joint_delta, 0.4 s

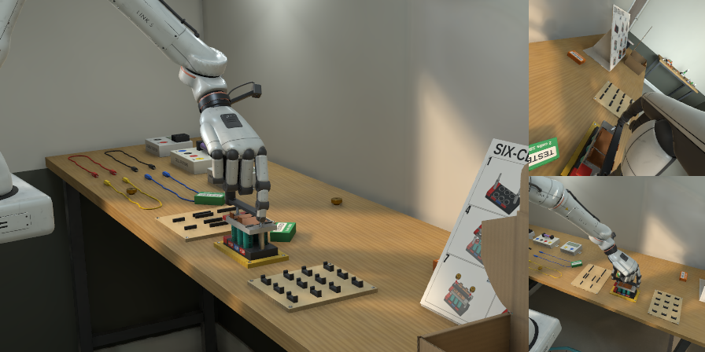R joints 20 20 117 -68 55 99, 507 -291 103, -2 0 -100, -8 -100 0, 80, tips 22 -3 177, 21 134 178, 9 64 89, -15 61 79, -31 59 73. Torso joints 510. Camera -331 -1728 567, 51 83 -24, 85 -53 -3

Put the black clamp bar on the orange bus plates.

R498516482504507489485t500511501i500490501m500500500r500500500l501500501
